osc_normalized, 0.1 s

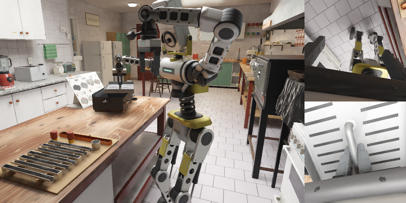R 163 -654 221, -7 -19 -98, -92 39 0, 12. L 341 216 427, 0 0 -100, 0 -100 0, 110. Base. Camera 719 944 527, -46 -85 -27, -88 47 -1

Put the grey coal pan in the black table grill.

[-0.094, -0.056, 0.000, 0.000, -0.013, -0.095, 1.00, 0.000, 0.000, 0.000, 0.000, 0.000, 0.000, -1.00, 0.000, 0.000, 0.000]
